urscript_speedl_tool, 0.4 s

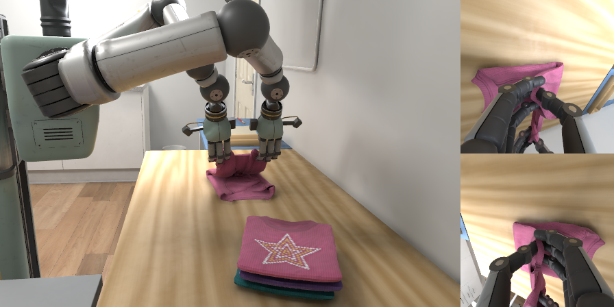R 114 294 1061, -4 92 40, 22 40 -89, 1, tips 0 -6 142, 23 4 144, 0 13 147, -23 7 144. L -29 295 1027, 4 91 42, -22 -40 89, 0, tips 0 5 144, 23 3 144, 0 -13 148, -23 1 144. Base. Camera 398, 1 27 96, 100 -3 0

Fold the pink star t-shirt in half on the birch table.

speedl(in_tool([0.005, 0.048, 0.016, -0.08, -0.06, 0.02]), a=5) # right
rq_move(255) # right
set_thumb([0.000, 0.000, 0.000]) # right
set_index([0.000, 0.000, 0.000]) # right
set_middle([0.000, 0.000, 0.000]) # right
set_ring([0.000, 0.000, 0.000]) # right
speedl(in_tool([-0.002, -0.045, 0.020, 0.10, 0.05, 0.01]), a=5) # left
rq_move(255) # left
set_thumb([0.000, 0.000, 0.000]) # left
set_index([0.000, 0.000, 0.000]) # left
set_middle([0.000, 0.000, 0.000]) # left
set_ring([0.000, 0.000, 0.000]) # left
set_base([0.000, 0.000, 0.000])
